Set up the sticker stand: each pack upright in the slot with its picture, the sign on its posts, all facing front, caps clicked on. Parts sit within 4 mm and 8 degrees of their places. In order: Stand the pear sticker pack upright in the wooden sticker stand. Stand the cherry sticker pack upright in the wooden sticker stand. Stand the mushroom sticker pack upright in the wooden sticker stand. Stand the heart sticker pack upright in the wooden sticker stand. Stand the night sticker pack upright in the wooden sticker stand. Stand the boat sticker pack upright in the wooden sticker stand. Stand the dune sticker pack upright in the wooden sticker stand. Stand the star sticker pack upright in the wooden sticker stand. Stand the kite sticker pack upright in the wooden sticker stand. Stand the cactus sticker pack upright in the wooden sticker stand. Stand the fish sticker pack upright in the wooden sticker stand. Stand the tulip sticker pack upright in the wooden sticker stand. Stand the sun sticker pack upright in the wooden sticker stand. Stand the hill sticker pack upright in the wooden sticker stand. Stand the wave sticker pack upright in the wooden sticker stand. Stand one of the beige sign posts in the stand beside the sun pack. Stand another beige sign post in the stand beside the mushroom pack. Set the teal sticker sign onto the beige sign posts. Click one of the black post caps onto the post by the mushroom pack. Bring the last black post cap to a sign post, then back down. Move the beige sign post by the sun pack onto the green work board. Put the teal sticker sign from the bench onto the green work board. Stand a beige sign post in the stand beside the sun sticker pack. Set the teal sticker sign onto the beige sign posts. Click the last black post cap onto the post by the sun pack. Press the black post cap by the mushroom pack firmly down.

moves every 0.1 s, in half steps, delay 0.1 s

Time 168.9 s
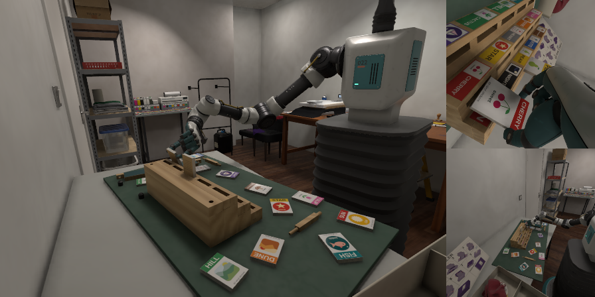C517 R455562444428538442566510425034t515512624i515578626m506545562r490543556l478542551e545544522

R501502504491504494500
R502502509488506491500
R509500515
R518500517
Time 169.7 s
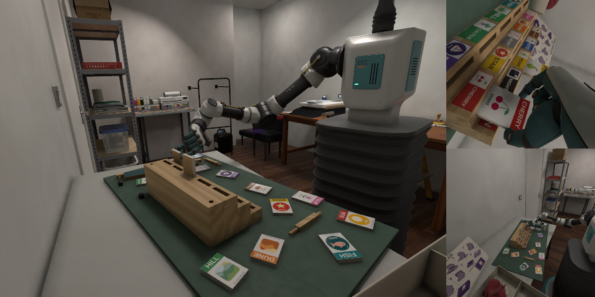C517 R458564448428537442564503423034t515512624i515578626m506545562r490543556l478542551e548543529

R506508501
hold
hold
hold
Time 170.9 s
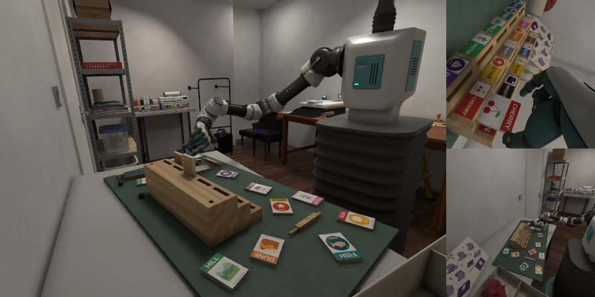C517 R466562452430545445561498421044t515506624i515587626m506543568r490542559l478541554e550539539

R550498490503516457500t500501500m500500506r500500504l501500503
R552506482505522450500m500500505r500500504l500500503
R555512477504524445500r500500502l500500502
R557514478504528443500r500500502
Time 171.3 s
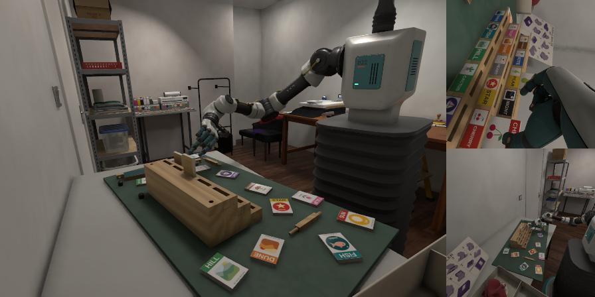C517 R475564450440565454549484414044t515507624i515587626m506543574r490541564l478540557e553541540

R560516476505530441500
R562514477505532441500r500499501l501500501
R564514477504534443500r500499501
R565516480505538441500
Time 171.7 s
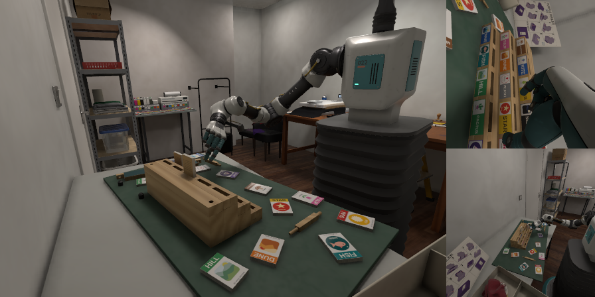C517 R487569446461586467521473406043t515507624i515587626m506543574r490541565l479540559e557548536

R565516480504540443500r500500501l500499501
R567516480505542441500
R567514480504542443500
R565516482504542443500
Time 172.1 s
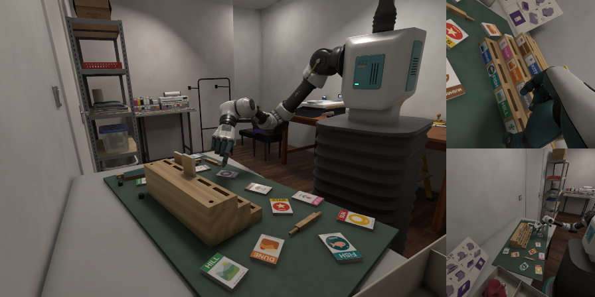C517 R501573443488597477485475404043t515507624i515587626m506543574r490540566l478539560e564555530

R567518482506544444500
R564518483506544446500
R558520484506540454500
R549522488506532462500
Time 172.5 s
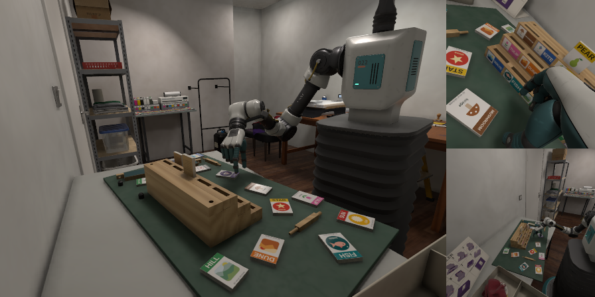C517 R514577441517596479452490413043t515507624i515587626m506543574r490540566l478539560e571562522

R534526490505522474500
R520528495502514484500
R509524496
R504516499
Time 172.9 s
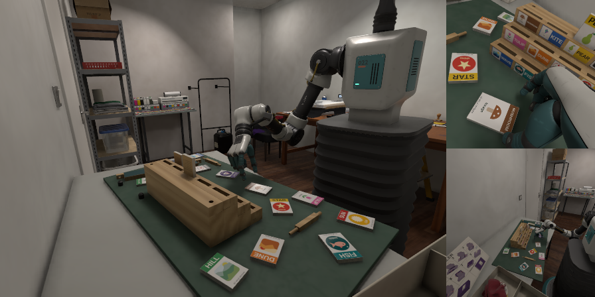C517 R519582440527594479442498419043t515507624i515587626m506543574r490540566l478539560e577566518

R502506499
hold
hold
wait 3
R499498498
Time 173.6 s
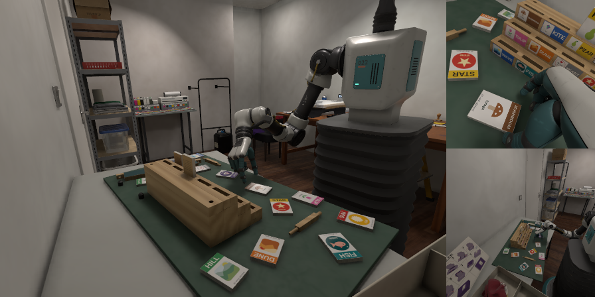C517 R519583440527594479442498419043t515507624i515587626m506543574r490540566l478539560e577566518

hold
hold
hold
R502506499500500498500
R502516499
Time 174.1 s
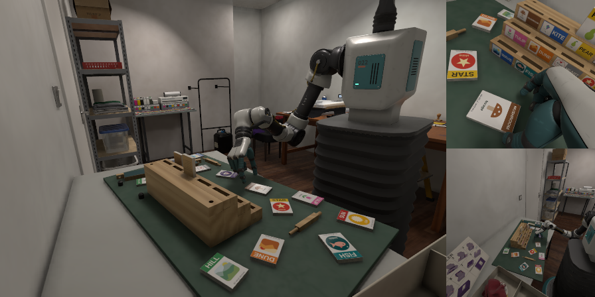C517 R518583439527594479442498419043t515507624i515587626m506543574r490540566l478539560e577566517

R500526498
R500530498
R500528498
R500524498502498500500
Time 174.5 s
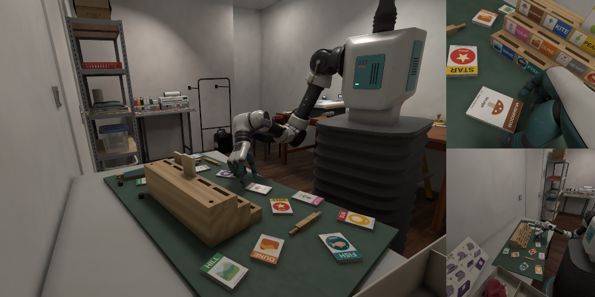C517 R518589439528594479442499419043t515507624i515587626m506543574r490540566l478539560e579567516

R500516498
R500510498
hold
R502502499t500501500
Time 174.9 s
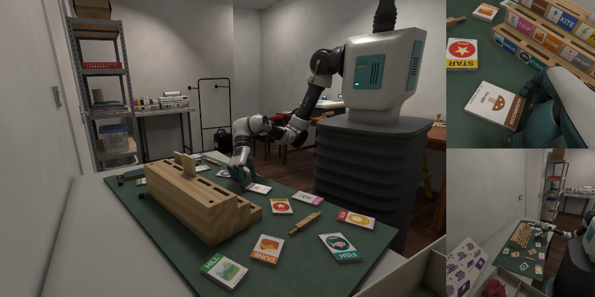C517 R518592439528594480443499418044t515506624i515587626m506543574r490540566l478539560e580567515

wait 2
R502500499498500500500t500511500i501490499
hold
R502500499496502499500t500503500i500501500
R501500496496502499500t500509500i500497500m500500499r500500499l501500499
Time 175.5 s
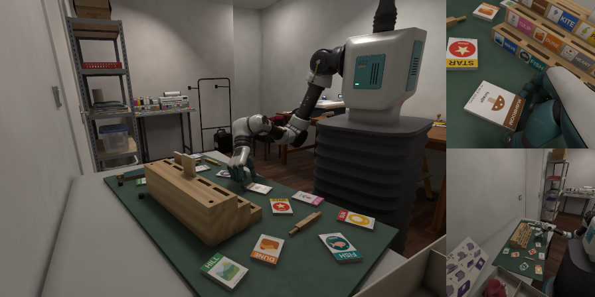C517 R518592440528594480443500418037t516509624i515579625m506543574r490540566l478539560e579567516

R501500496497500497500t500515499i500491499m500500497r500500497l501500497
Rt501519498i501486498
Rm500500497r500500497l501500497
Rt500518498i501487499m500500497r500500497l501501497
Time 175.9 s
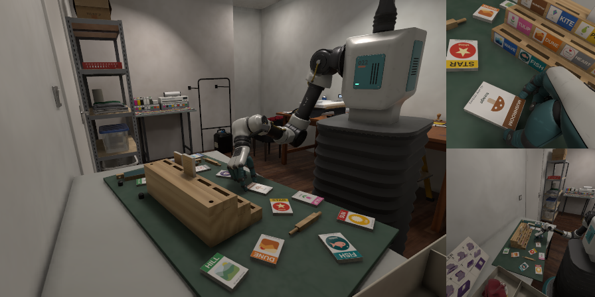C517 R518592439530593478443499418034t515512624i515578625m506543571r490540563l479539557e579566517

Ri501487498m500500497
R500500498m500500497r500500497l500500498
Rm500500497r500500497l500500498
R500498498
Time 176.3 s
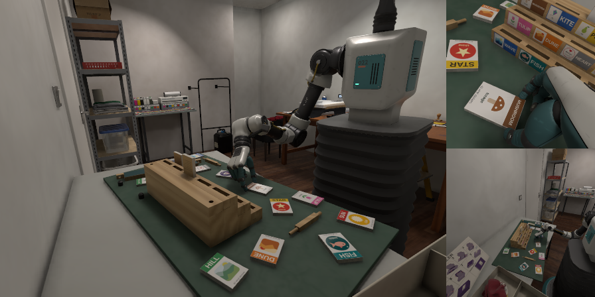C517 R518592439530593478443499418033t515512624i515577625m506544567r490540560l479539554e579566517

R500492498t500518498m500500497r500501498l500501498
R499480496500498502500
R496464491499496506500
R491452477497488514500t501516498i502486498m500501498r499501499l500501499
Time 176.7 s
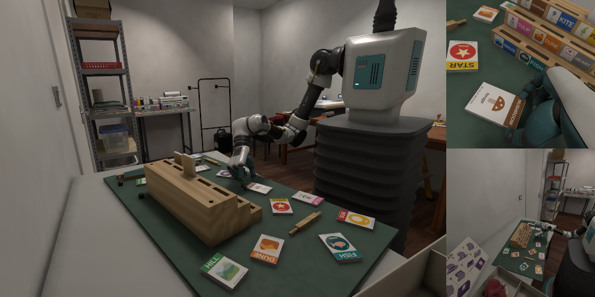C517 R518590439529593478443499418032t515514624i515578625m506544564r490541558l479540552e578566517

R487446464496480522500
R481442446496470532500
R474440431497462543500r500501499
R470440422498456549500
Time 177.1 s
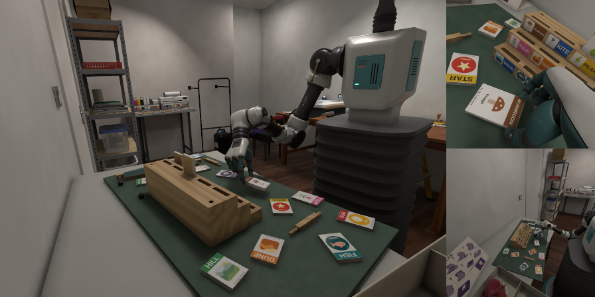C517 R514580432517596479457488410033t514514624i516578625m506545563r490542557l478541551e574567504

R469440420497454551500
R470438418497452551500
R471440420499454551500
R471438420499454553500
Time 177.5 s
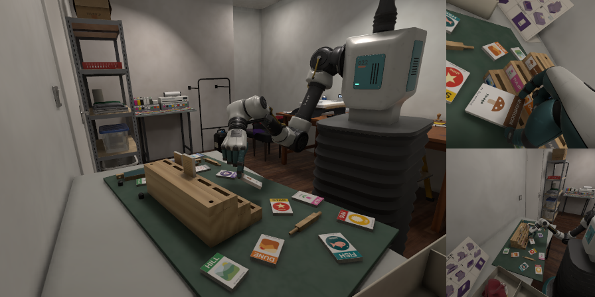C517 R507569416491597479492478403033t514514624i516578625m506545563r490542556l478541551e570564484

R473440421501454554500
R473438421501454554500
R475438421501456554500t503516498r500501499
R474440423501456554500
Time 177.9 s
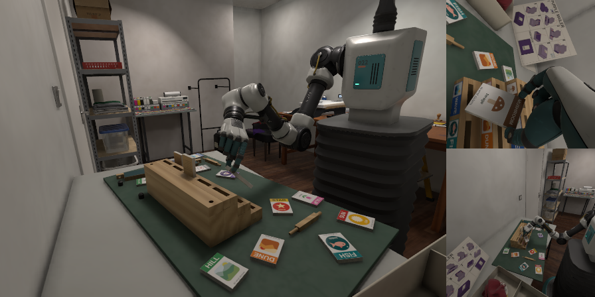C517 R500557400465589472529482406033t515514624i516578625m506545563r490542556l478541551e566556467

R474440423503456554500
R475446428503460552500
R481458439503466544500
R487478455502476533500
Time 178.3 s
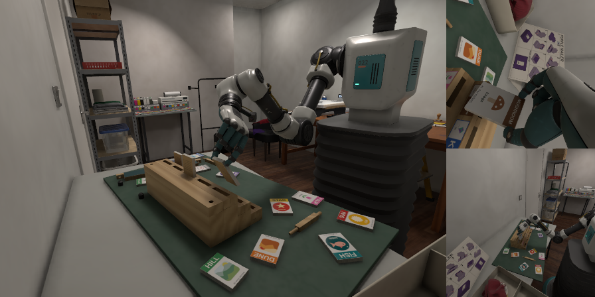C517 R494547386446574460558498418033t516514625i516578625m506545563r490543556l478541551e563547455

R493494471500484523500
R498508485501492513500
R501510494t500516498
R502508499500498502500
